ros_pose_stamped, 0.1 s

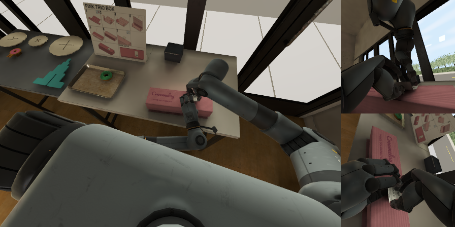R 487 9 91, -4 -29 -96, 49 83 -27, 29, tips 17 22 124, 25 65 124, 6 70 125, -15 71 121. L 457 25 98, 88 19 -44, -28 -55 -79, 29, tips 17 -24 122, 26 -70 125, 6 -69 125, -15 -69 121. Base. Head 19 64. Camera 106 20 613, 41 14 -90, 32 -95 0
right_pose: {position: {x: 0.4869, y: 0.0086, z: 0.0912}, orientation: {x: 0.255, y: 0.956, z: -0.145, w: 0.018}}
right_gripper: {position: 0.0290}
right_thumb: {thumb_x: 0.0169, thumb_y: 0.0224, thumb_z: 0.1240}
right_index: {index_x: 0.0252, index_y: 0.0654, index_z: 0.1240}
right_middle: {middle_x: 0.0056, middle_y: 0.0705, middle_z: 0.1247}
right_ring: {ring_x: -0.0147, ring_y: 0.0711, ring_z: 0.1209}
left_pose: {position: {x: 0.4566, y: 0.0254, z: 0.0984}, orientation: {x: -0.772, y: 0.352, z: -0.426, w: 0.315}}
left_gripper: {position: 0.0288}
left_thumb: {thumb_x: 0.0167, thumb_y: -0.0243, thumb_z: 0.1216}
left_index: {index_x: 0.0256, index_y: -0.0699, index_z: 0.1247}
left_middle: {middle_x: 0.0056, middle_y: -0.0694, middle_z: 0.1246}
left_ring: {ring_x: -0.0146, ring_y: -0.0692, ring_z: 0.1211}
base: {forward: 0.0000, left: 0.0000, turn_left: 0.000}
head: {pan: 0.329, tilt: 1.119}

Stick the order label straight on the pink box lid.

right_pose: {position: {x: 0.4840, y: 0.0038, z: 0.0770}, orientation: {x: 0.253, y: 0.954, z: -0.159, w: 0.013}}
right_gripper: {position: 0.0395}
right_thumb: {thumb_x: 0.0170, thumb_y: 0.0224, thumb_z: 0.1240}
right_index: {index_x: 0.0272, index_y: 0.0874, index_z: 0.1260}
right_middle: {middle_x: 0.0056, middle_y: 0.0704, middle_z: 0.1243}
right_ring: {ring_x: -0.0151, ring_y: 0.0711, ring_z: 0.1209}
left_pose: {position: {x: 0.4569, y: 0.0233, z: 0.0963}, orientation: {x: -0.772, y: 0.354, z: -0.425, w: 0.313}}
left_gripper: {position: 0.0361}
left_thumb: {thumb_x: 0.0171, thumb_y: -0.0170, thumb_z: 0.1221}
left_index: {index_x: 0.0259, index_y: -0.0697, index_z: 0.1247}
left_ring: {ring_x: -0.0148, ring_y: -0.0693, ring_z: 0.1206}
base: {forward: 0.0001, left: 0.0000, turn_left: 0.000}
